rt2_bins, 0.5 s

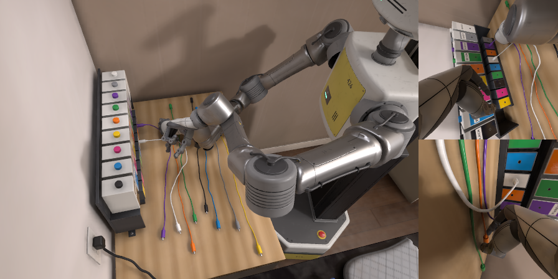R 743 -118 12, 24 -80 -55, 96 28 0, 10, tips 15 31 134, 16 69 135, 7 47 81, -11 43 71. L 676 158 195, 33 60 -73, -76 63 18, 12, tips 15 -31 134, 16 -71 135, 7 -47 80, -11 -44 71. Base. Camera 568 691 966, -2 -61 -79, -100 -3 4

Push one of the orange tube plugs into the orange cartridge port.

0 128 128 127 128 127 128 255 129 133 128 129 122 128 128 128 128 128 128 128 128 128 128 128 128 128 226 128 128 128 128 128 128 128 128 128 128 128 128 128 128 128
